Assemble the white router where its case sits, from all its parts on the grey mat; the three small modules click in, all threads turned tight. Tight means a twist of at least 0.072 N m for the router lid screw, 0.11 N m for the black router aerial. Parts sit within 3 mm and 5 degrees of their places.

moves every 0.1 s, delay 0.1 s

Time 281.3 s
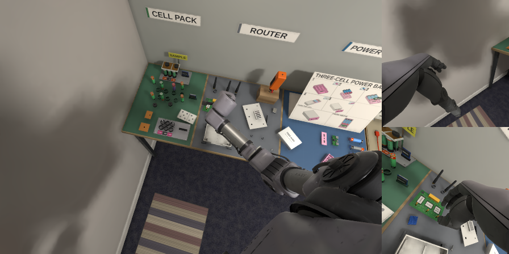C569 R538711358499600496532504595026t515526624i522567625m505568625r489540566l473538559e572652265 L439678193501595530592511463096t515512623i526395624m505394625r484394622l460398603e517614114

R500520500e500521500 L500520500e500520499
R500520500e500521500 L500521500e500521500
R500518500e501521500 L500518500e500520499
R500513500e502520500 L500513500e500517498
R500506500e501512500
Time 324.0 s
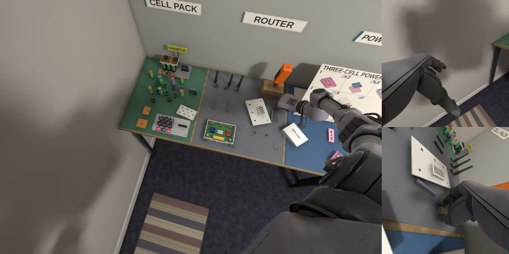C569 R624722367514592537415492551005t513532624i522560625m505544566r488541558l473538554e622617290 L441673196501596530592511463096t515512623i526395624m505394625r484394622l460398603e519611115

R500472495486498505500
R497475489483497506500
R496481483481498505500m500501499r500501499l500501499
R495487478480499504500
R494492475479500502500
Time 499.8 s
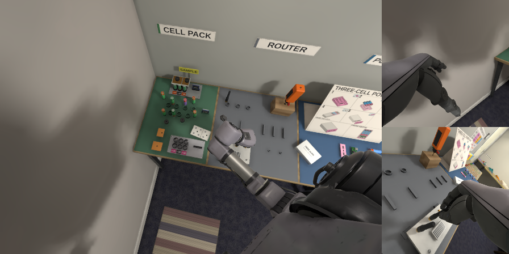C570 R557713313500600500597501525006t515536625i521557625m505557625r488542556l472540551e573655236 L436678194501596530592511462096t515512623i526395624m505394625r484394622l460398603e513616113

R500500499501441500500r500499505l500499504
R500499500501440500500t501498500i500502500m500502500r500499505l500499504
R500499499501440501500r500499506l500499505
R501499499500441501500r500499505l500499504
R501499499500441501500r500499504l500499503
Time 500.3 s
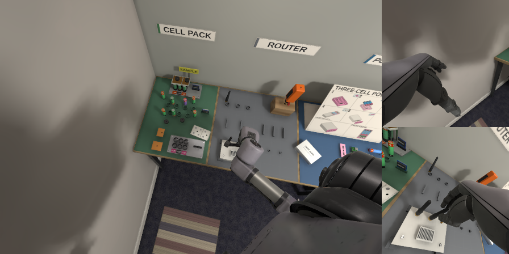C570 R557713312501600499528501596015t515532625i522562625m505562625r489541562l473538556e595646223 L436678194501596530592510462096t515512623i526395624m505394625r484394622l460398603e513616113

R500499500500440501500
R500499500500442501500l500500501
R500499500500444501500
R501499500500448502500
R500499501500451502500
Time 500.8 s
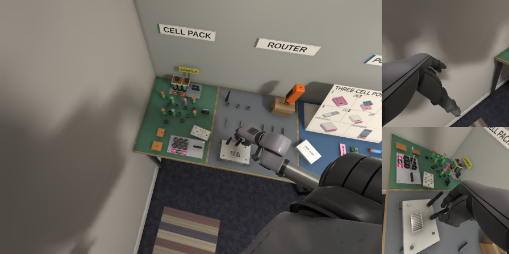C570 R558713312501600500433501574015t515532625i522562625m505562625r489540566l473538559e622630239 L436678194501595530592510462096t515512623i526395624m505394625r484394622l460398603e513616113

R500499501500452501500
R500499501500452500500
R500500500499450500500
R499499501499447500500
R499498501499444501500
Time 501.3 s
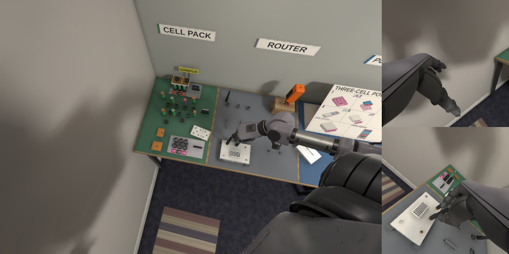C570 R558713312501600501400501498015t515532625i522562625m505562625r489540566l473538559e629619267 L436678194501596530592510462096t515512623i526395624m505394625r484394622l460398603e513616113

R499498500499441501500
R500499500498440500500
R499499501499442499500t500502500i500499500m500499500
R499499501499451499500t500506500i500495500m500495500
R499499500499466499500
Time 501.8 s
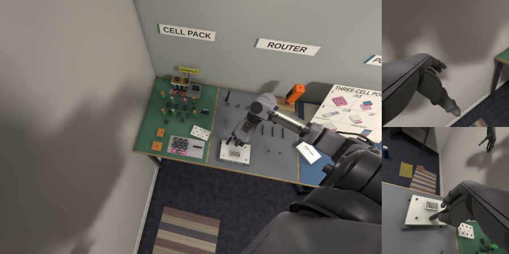C570 R558713312499600501449500414014t515532625i522562625m505561625r489540566l473538559e611635275 L436678194501596530592511462096t515512623i526395624m505394625r484394622l460398603e513616113

R500500500499481499500t500506500i500495500m500495500
R500500500t500499500i499495500m500495500
Ri500499500m500495500
Rt500504498i500498499m500499499
Rt501511497i500497499m500499499r500500499l500500499
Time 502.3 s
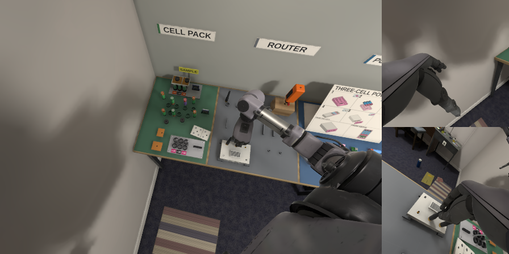C570 R558713312500600500478500402005t515535625i521556626m505554626r489540566l473538559e602642274 L436678194501596530592511462096t515512623i526395624m505394625r484394622l460398603e513616113

R500500500500501500500t501514496i500495498m500498498r500500497l500500497
R500500500500509500500t501512497m500496498
R500500500500520500500t501510497r500500497l500500498
R501500499500536500500r500500497l500500498
R500500499500549500500t501511497i500494498l500500498
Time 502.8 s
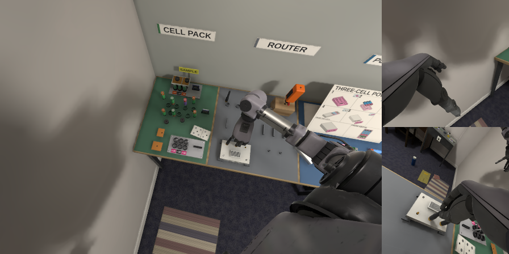C570 R558713313500600500465500406003t515538624i521556625m505555625r489540563l473538556e605639274 L436678194501596530592511462096t515512623i526395624m505394625r484394622l460398603e513616113

R501500499500558500500t502512496m500495497r500500497l500500498
R500500499500560501500t502513496i499493498m500494497l500501498
R500500499501557501500t502513495r500501497l500501498
R500500499501556501500i499492497l500501498
R499500499501552501500l500501498
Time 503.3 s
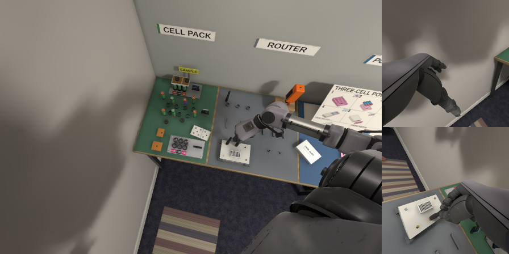C570 R558713312501600500404501473002t515539624i521556626m505555625r489540558l473539553e626621272 L436678194501595530592510462096t515512623i526395624m505394625r484394622l460398603e513616113

R499500499501549501500t502513496r500501499
R498500500501548501500
R498500499501548501500
R499500499501550500500r500501499l500501500
R499500500501553499500
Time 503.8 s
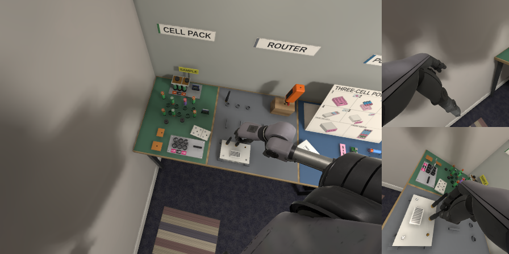C570 R558713312500600499418501557002t515538625i521556625m505555625r488542557l472540551e626626248 L436678194501596530592511462096t515512623i526395624m505394625r484394622l460398603e513616113

R499500501501557499500
R499500501501559500500
R499500501501560499500
R499500501501560499500
R499500501501560499500
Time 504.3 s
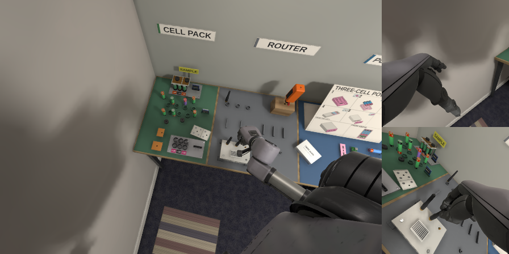C570 R558713312499600499501501600002t515538625i521556625m505555625r488542556l472540551e604641225 L436678194501596529592511462096t515512623i526395624m505394625r484394622l460398603e513616113

R500500501500560499500
R500500501500559499500
R500500500500559499500
R500500500499559498500t502512496i499494498m500495498
R500500500499549498500t501505499i500497499m500498499
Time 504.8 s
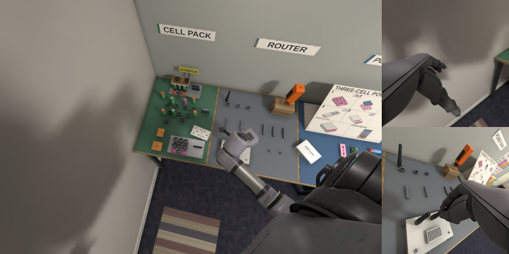C570 R557713313498600501587501549002t515538625i521556625m505555625r488542556l472540551e578653230 L436678194501596530592511462096t515512623i526395624m505394625r484394622l460398603e513616113

R500499500499535499500t500499500i500501500m500501500
R500500499499513499500
R500500500499489499500t500499500i500501500
R500500499499467500500m500501500
R500500499500451500500t500498500i500502500m500502500
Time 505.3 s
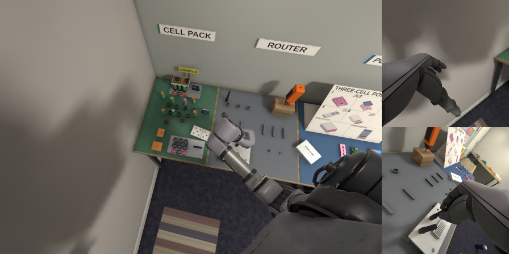C570 R557713313500600500600500508006t515536625i521557626m505556625r488542556l472540551e572656240 L436678194501596530592511462096t515512623i526395624m505394625r484394622l460398603e513616113

R500500499500443500500t500495500i500505500m500506500r500499502l500499502
R500500499500440500500r500499505l500499504
R501499500501441501500i500502500m500503500r500498507l500499504
R500499499501441501500t500500499r500498506l500499504
R500499499501442501500r500499505l500499504
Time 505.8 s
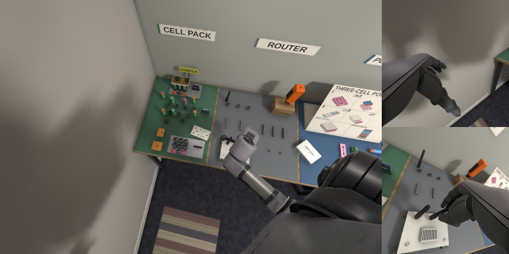C570 R557713313500600499551501586015t515532625i522562626m505562625r488541561l473539555e588649224 L436678194501596530592510462096t515512623i526395624m505394625r484394622l460398603e513616113

R500500499501441501500l500499503
R501499500500441501500l500499502
R501499500500441501500r500500501
R500498501500443501500
R500499500500447501500
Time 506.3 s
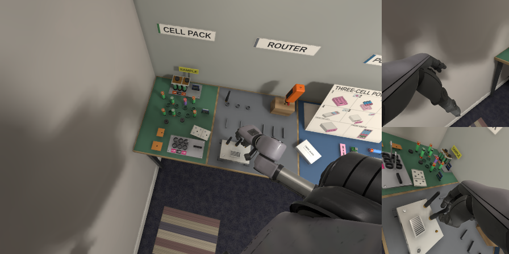C570 R557713312501600500452501588014t515532624i522562626m505562625r489540566l473538559e616634233 L436678194501595530592510462096t515512623i526395624m505394625r484394622l460398603e513616113

R500499500500450501500
R500499500499451501500
R500499501499452501500
R500499501499449500500
R499499501499446500500
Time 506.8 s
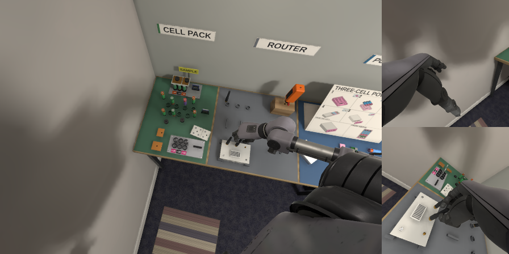C570 R558713312501600500402501519014t515532624i522562626m505562625r489540566l473538559e629620261 L436678194501595530592510462096t515512623i526395624m505394625r484394622l460398603e513616113

R499498500499442501500
R499498500498440501500
R500499500499441500500
R499499501499441500500i500498500m500499500
R499499501499451500500t500503501i500495500m500496500
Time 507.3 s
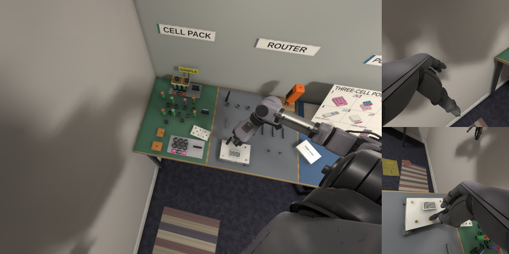C570 R558713312500600501431501428014t515532624i522562626m505562625r489540566l473538559e617630274 L436678194501596530592511462096t515512623i526395624m505394625r484394622l460398603e513616113

R499499501499464499500i499494500m500495500
R500500500499479499500t500504500i499494500m500495500
Rt500506500i499494500m500495500
R500500500500498499500t500501499i500498499m500495500
Rt501503499i500497499m500497500
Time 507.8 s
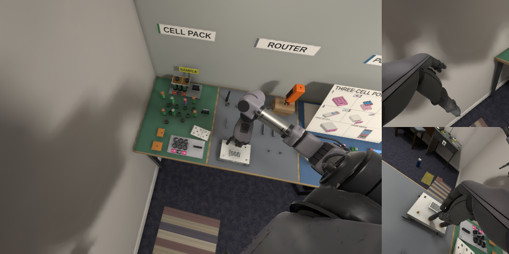C570 R558713312499600500478500402005t515535625i521555626m505555625r489540566l473538559e602642274 L436678194501596530592511462096t515512623i526395624m505394625r484394622l460398603e513616113

Rt501507498i500494498m500499499
Rt501513497i499492498m500498498r500500497l500500498
R500500500500508500500
R500500500500519500500m500496498r500500497l500500497
R501500500500535500500t502511496i499492497r500500497
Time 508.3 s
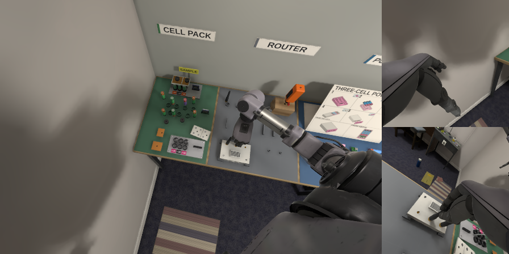C570 R558713312500600500475500403003t514536625i521554626m505554625r489540564l473538558e603641274 L436678194501596530592511462096t515512623i526395624m505394625r484394622l460398603e513616113

R500500499500549500500t503512496i499491497m500495498l500500498
R501500499500558500500t503514495m500494497r500500497l500500498
R500500499500559501500i499491497r500501497l500500498
R500500499500558501500l500501498
R500501500501557501500r500501498l500501498
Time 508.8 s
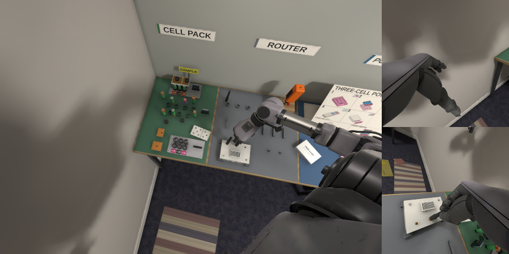C570 R558713312501600500412501453002t514537625i521553626m505554625r489540559l473538554e623624273 L436678194501595530592510462096t515512623i526395624m505394625r484394622l460398603e513616113

R500501500501554501500r500501498l500501498
R499500499501551501500
R499500498501549501500
R499500499501550500500t504514495r500501499l500501499
R499500499501549500500
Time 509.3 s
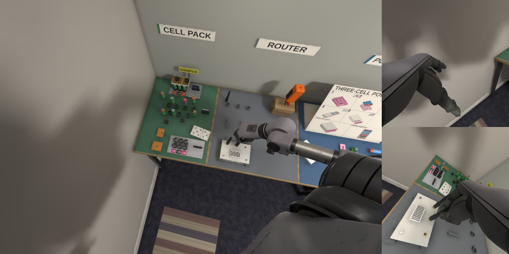C570 R558713312500600499410501543002t514537625i521553626m505554625r488542557l473539552e628623253 L436678194501596530592511462096t515512623i526395624m505394625r484394622l460398603e513616113

R499500500501552500500
R499500500501555499500
R499501500501559499500
R499501501501560499500
R500500501501560499500
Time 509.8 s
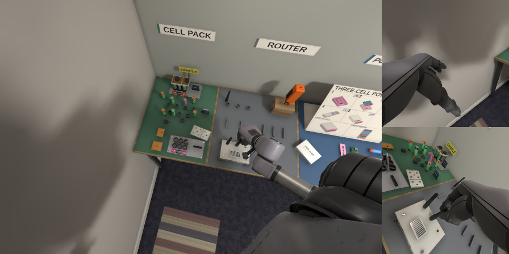C570 R557713312499600499481501598002t514537624i521553626m505554625r488543556l472540551e609638227 L436678194501596529592511462096t515512623i526395624m505394625r484394622l460398603e513616113

R500500500501560499500
R500500500500559499500
R500500500499559499500
R500500500499559498500
R500500500499558498500t503512496i499492497m500496498
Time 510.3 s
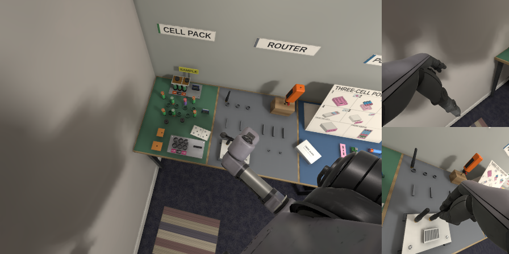C570 R557713313498600500576501565002t514537624i521553626m505554625r488543556l472540551e582652227 L436678194501596530592511462096t515512623i526395624m505394625r484394622l460398603e513616113

R500500500499550499500t501505499i500497499m500498499
R500500500499536499500t501500500i500501500m500499500
R500500499499513499500t502500500m500500499
R499500499499491499500t502500499i500502500m500500499
R500500498499469500500t502499499i500502500m500500499
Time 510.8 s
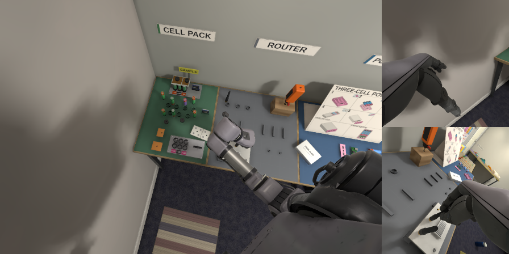C570 R557713313500600501600500502005t513535625i521553626m505556626r488543556l472540551e571656241 L436678194501595530592511462096t515512623i526395624m505394625r484394622l460398603e513616113

R500500499500454500500t501498500i500504500m500502500
R501500499500446500500t501495500i501508500m500506500r500499502l500499502
R500500499501444500500t500492500i501514499m500510500r500499505l500499504
R500499500501444500500t501495500i501511499m500507500r500497506l500499504
R500499499501444501500t500498500i500504499r500498506l500499505
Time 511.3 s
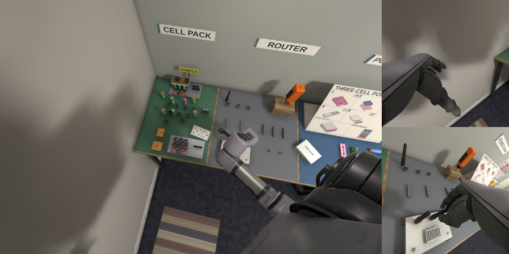C570 R557713313500600499572501570017t514530624i522562626m505562625r488542558l473539553e582652227 L436678194501596530592510462096t515512623i526395624m505394625r484394622l460398603e513616113

R500499499501443501500t500501500i500499500r500499505l500499504
R501499499501444501500t500501500i500497500l500499503
R500499500500454501500l500500502
R500499500500465501500r500500501
R499506500500476501500
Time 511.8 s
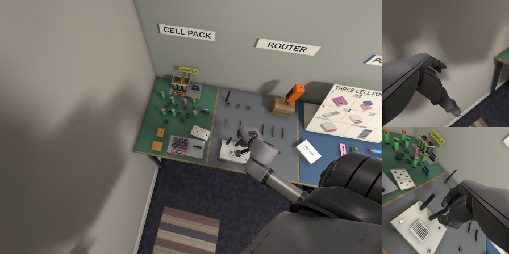C570 R558713312500600500487501599022t515529624i522565625m505565625r489540565l473538559e607640226 L436678194501596530592510462096t515512623i526395624m505394625r484394622l460398603e513616113

R500515500500484501500
R499524500500486500500
R500530500501484500500
R500530500500485500500
R501522500500489501500
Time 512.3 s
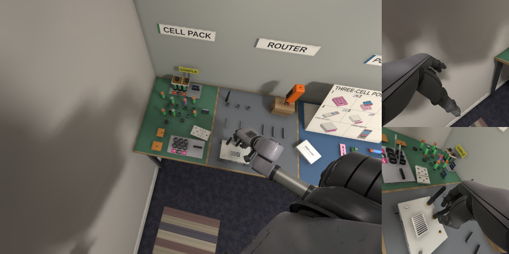C570 R557722312500600500454500589022t515529624i522565625m505565625r489540566l473538559e610639231 L436678194501596530592511462096t515512623i526395624m505394625r484394622l460398603e513616113

R500512500500493500500
R500505500500497500500
hold
hold
Ri500501500
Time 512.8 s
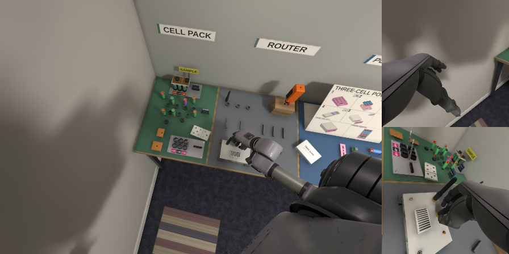C570 R557728312500600500445500583022t515529624i522565625m505565625r489540566l473538559e609640233 L436678194501596530592511462096t515512623i526395624m505394625r484394622l460398603e513616113

Rt500504500i500497500m500496500
hold
Rt500504500i500497500m500496500
Rt500504500i500496500m500496500
Rt500504500m500496500
Rt500502500i500496500m500496500
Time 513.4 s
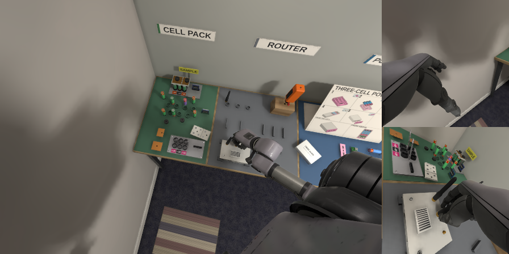C570 R557728312500600500445500583012t515533624i522560625m505560625r489540566l473538559e609640233 L436678194501596530592511462096t515512623i526395624m505394625r484394622l460398603e513616113

Rt501503499i500499500m500499500
Rt502518493i499493497m500493496r500501498l500500499
Rt504532486i499486494m500486492r500500497l500500497
Rt505536481i499482492m500483490r500500497
Rt505535482m500483491r500500497l500500498
Rm500482490r500500497l500500498
R499500500500506500500r500500497l500500498
R499500500500514500500r500501497l500500498
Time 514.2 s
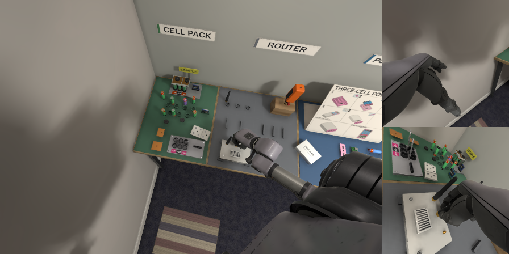C570 R557728312500600500445500583007t515537623i521559625m505558625r489540561l473538556e609640233 L436678194501596530592511462096t515512623i526395624m505394625r484394622l460398603e513616113

R499500499500519500500
R499500499500520500500r500501498l500501498
R499500500500518500500
R500500501500517500500r500501498l500501498
R500500501500515500500
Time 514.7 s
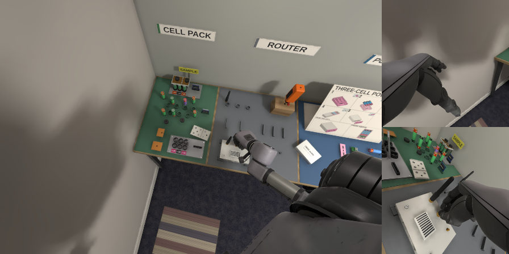C570 R557728312500600500471500596006t512537623i521558624m505559625r488541557l473539553e603643228 L436678194501596530592511462096t515512623i526395624m505394625r484394622l460398603e513616113

R500500500500512500500
R500500500500508500500t509534482m500480489r500501499l500501499
R500500500500505500500
R500500500500504500500
R500500500500504499500
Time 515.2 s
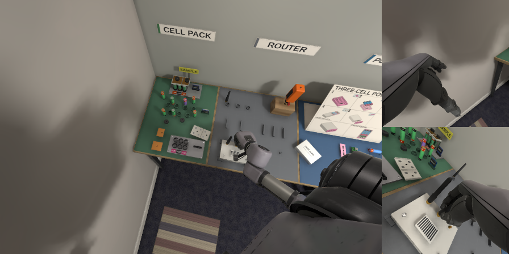C570 R557728312499600500489500599006t511537623i521557624m505559625r488543556l472540551e600644227 L436678194501596530592511462096t515512623i526395624m505394625r484394622l460398603e513616113

R500500500500504499500t511534482
R500500500500503500500
R500500500500503500500
R500500500500503500500
R500499500500504500500
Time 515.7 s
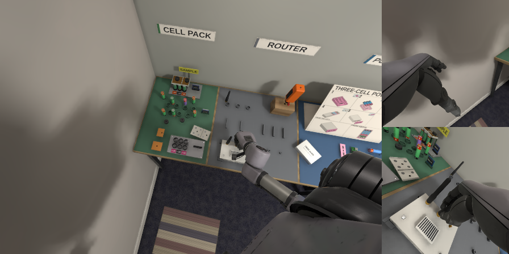C570 R557729312500600500495500600006t513537623i521557624m505559625r488543555l472540551e598645226 L436678194501596530592511462096t515512623i526395624m505394625r484394622l460398603e513616113

R500499500500504500500
R500500500500504500500
R500500501499504500500
R500500500499504500500
R500499500500503500500
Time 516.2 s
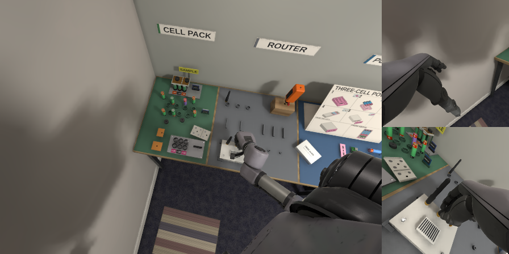C570 R557729312500600500501500600007t512537623i521557624m505559625r488543555l472540551e597646226 L436678194501596530592511462096t515512623i526395624m505394625r484394622l460398603e513616113

R500500500500503500500t512534482
R500500500500504500500
R500500500500504500500
R500500500500499500500
hold
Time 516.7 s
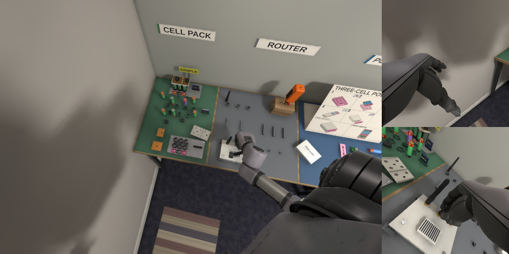C570 R557729312500600500507500600007t512537623i521557624m505559625r488543555l472540551e596646225 L436678194501596530592511462096t515512623i526395624m505394625r484394622l460398603e513616113

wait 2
Rt513535482
Rt508520492i499491496m500488494
Rt501502500i500499500m500499500
Rt500499500i500501500m500501500
hold
R500500500500500500500i500501500m500501500
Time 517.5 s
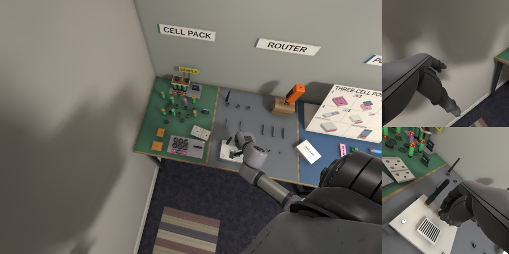C570 R557728312500600500504500600010t511534624i521558625m505560625r488543555l472540551e596646226 L436678194501596530592511462096t515512623i526395624m505394625r484394622l460398603e513616113

Rt501500500i500502500
Rt501497499i500505500m500504499
Rt503493500i501508501m500506500r500498504l500499504
Rm500504500r500497506l501498505
Rt502497501i500503501r500497507l501498506
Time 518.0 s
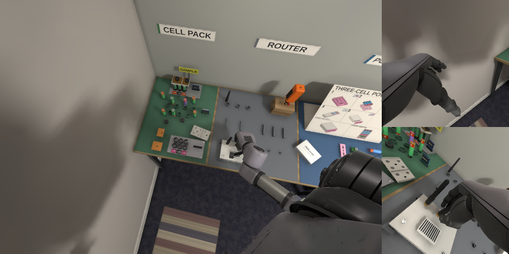C570 R557728312500600500504500600021t513529624i522565625m505566625r488542558l473539553e596646226 L436678194501596530592511462096t515512623i526395624m505394625r484394622l460398603e513616113

R500496500i500499500m500499500r500499506l500499504
R500488500r500500504l500500503
R501477500i500499500l500500502
R500467500r500500501
R500461500r500500501
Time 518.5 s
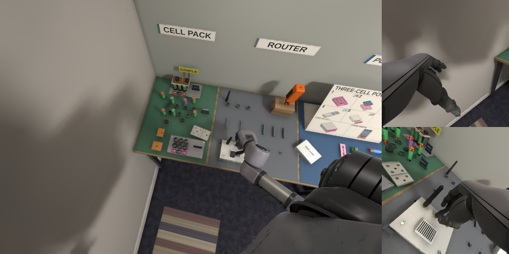C570 R557722312500600500504500600023t515528624i522565625m505565625r489540565l473538559e598645225 L436678194501596530592510462096t515512623i526395624m505394625r484394622l460398603e513616113

R500458500
R500463501
R500471501
R500481500
hold
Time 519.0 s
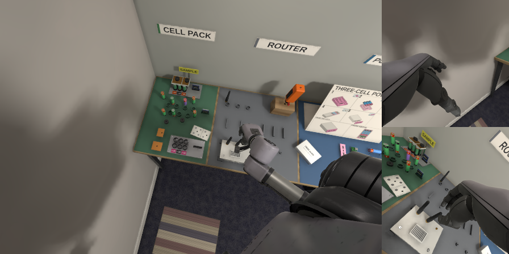C570 R557704312500600500504500600023t515528624i522565626m505565625r489540566l473538559e605640224 L436678194501596530592510462096t515512623i526395624m505394625r484394622l460398603e513616113

hold
hold
R499498509t500499500i500501500m500501500
R498496520500499500500
R497497534500497499500
